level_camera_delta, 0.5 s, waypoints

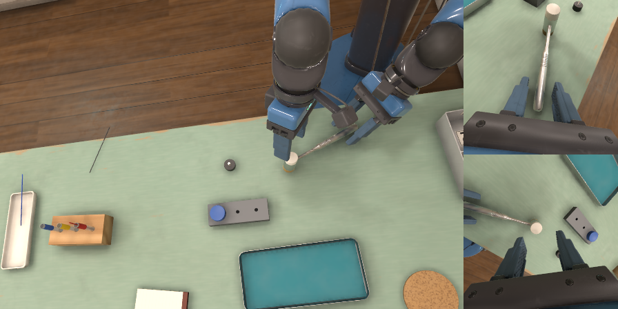R 10 606 233, -9 96 -27, -50 -28 -82, 50. L 129 701 288, -63 69 -36, -49 1 87, 40. Camera 1572, -15 93 33, 99 16 0

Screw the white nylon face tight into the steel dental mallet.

R476469525473497496500 L516465510500500500500
